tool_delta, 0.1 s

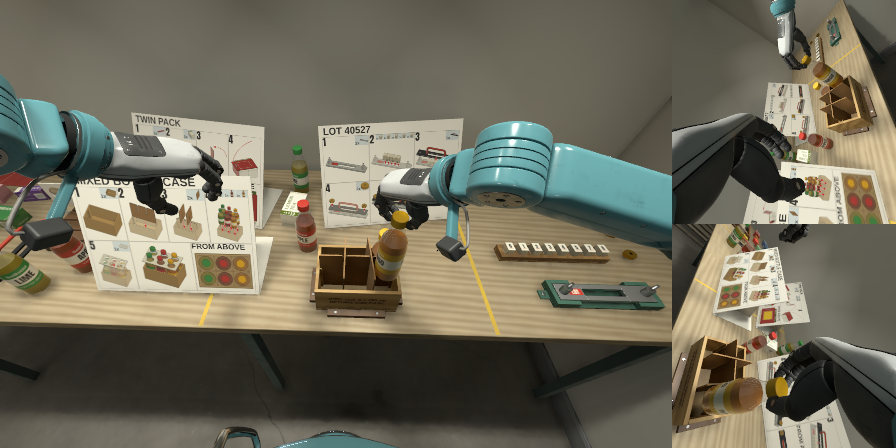R 113 350 334, 15 96 25, -74 -6 67, 23, tips 15 26 125, 24 65 125, 6 63 126. L -215 278 303, -16 94 30, -79 6 -61, 42, tips 15 -18 124, 24 -75 125, 6 -75 125. Base. Head 0 48. Camera 648, 0 74 67, 100 0 0

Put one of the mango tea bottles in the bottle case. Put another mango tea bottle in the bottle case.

R508500524500500500485t501514497i498492498m500496499 L500500500500500500501t500500500i500500500m500500500 B500500500 E500500
